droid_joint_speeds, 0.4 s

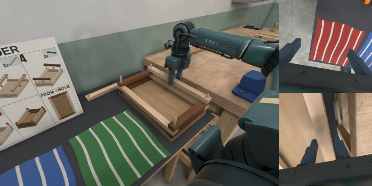R joints 109 83 -105 92 -87 94 9, 406 -507 88, 0 0 -100, -1 -100 0, 38. L joints 114 71 -92 84 96 -111 14, 437 465 211, 0 0 -100, 0 -100 0, 110. Torso joints 284. Base. Head -39 38. Camera 97 -54 425, 61 -50 -61, -63 -78 0

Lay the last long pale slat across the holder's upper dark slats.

[0.02, 0.00, 0.02, 0.00, 0.00, 0.04, 0.00, 0.64, 0.00, 0.00, 0.00, 0.00, 0.00, 0.00, 0.00, 0.00, 0.000, 0.000, 0.000, 0.000, 0.00, 0.00]
